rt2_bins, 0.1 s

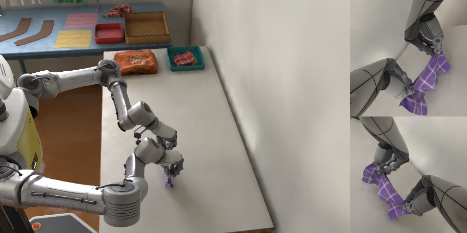R 639 -17 112, 0 0 -100, 92 39 0, 0, tips 17 42 135, 20 55 136, 6 53 136, -11 51 131. L 638 111 111, 4 13 -99, -95 32 1, 0, tips 17 -42 135, 23 -54 136, 7 -54 136, -11 -51 131. Base. Camera 498 -952 1288, 12 73 -68, 99 -14 2

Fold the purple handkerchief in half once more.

0 131 126 125 128 129 128 255 128 128 128 128 128 128 128 128 128 128 128 128 131 126 125 128 129 128 255 128 128 128 128 128 128 128 128 128 128 128 128 128 128 128
